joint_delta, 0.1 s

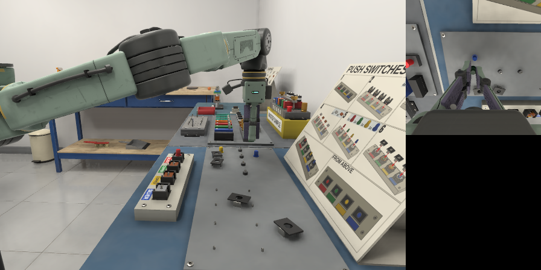R joints 26 106 -86 72 -76 98 -117, 819 122 66, 1 0 -100, -26 -96 0, 9. Torso joints 590. Base. Camera 541 -551 246, 19 95 -25, 98 -20 0

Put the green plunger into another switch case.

R596507532654527494564498 B500500500
